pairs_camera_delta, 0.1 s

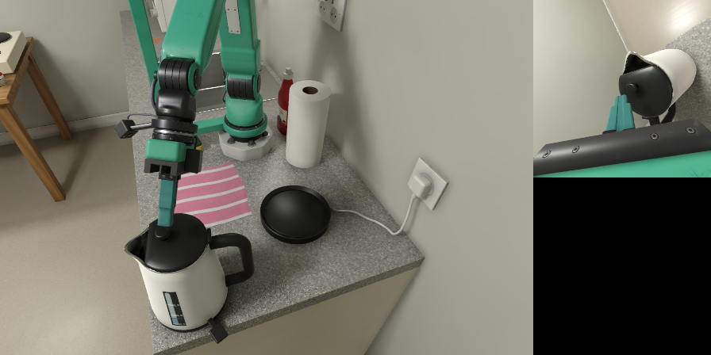R -159 64 512, -12 99 7, -3 -7 100, 0. Camera 660, 0 -72 -69

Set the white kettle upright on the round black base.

position x=-11 y=+10 z=+9 rotation rx=+0.0 ry=+0.7 rz=+0.7 grip=+1
